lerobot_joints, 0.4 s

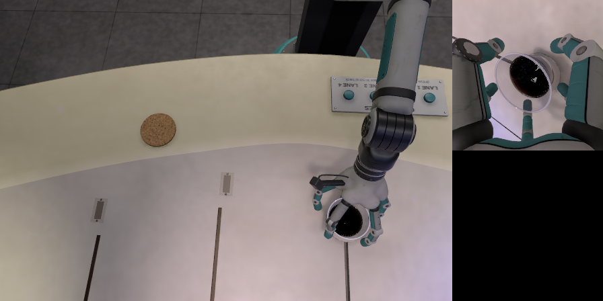R joints 8 50 54 0 46 -144, 878 -118 58, 50 -7 -87, -61 68 -41, 112, tips 0 -64 147, 61 -20 147, 37 51 146, -37 51 146, -61 -19 146. Torso joints 627. Camera 1001 -330 829, -33 -9 -94, -8 99 -7
{"j1.pos": 8.3, "j2.pos": 50.5, "j3.pos": 53.7, "j4.pos": 0.0, "j5.pos": 45.6, "j6.pos": -144.0, "grip.pos": 71, "thumb_x.pos": 0.0, "thumb_y.pos": -64.5, "thumb_z.pos": 146.5, "index_x.pos": 60.5, "index_y.pos": -19.6, "index_z.pos": 146.5, "middle_x.pos": 37.4, "middle_y.pos": 51.4, "middle_z.pos": 146.1, "ring_x.pos": -37.4, "ring_y.pos": 51.4, "ring_z.pos": 146.2, "little_x.pos": -60.6, "little_y.pos": -19.4, "little_z.pos": 146.5, "t1.pos": 627.3}

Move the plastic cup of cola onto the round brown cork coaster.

{"j1.pos": 8.3, "j2.pos": 50.5, "j3.pos": 53.7, "j4.pos": -0.1, "j5.pos": 45.6, "j6.pos": -144.0, "grip.pos": 63, "thumb_x.pos": 0.0, "thumb_y.pos": -58.5, "thumb_z.pos": 146.5, "index_x.pos": 55.5, "index_y.pos": -17.6, "index_z.pos": 146.5, "middle_x.pos": 34.4, "middle_y.pos": 46.4, "middle_z.pos": 146.1, "ring_x.pos": -34.4, "ring_y.pos": 46.3, "ring_z.pos": 146.2, "little_x.pos": -55.6, "little_y.pos": -18.4, "little_z.pos": 146.5, "t1.pos": 627.3}
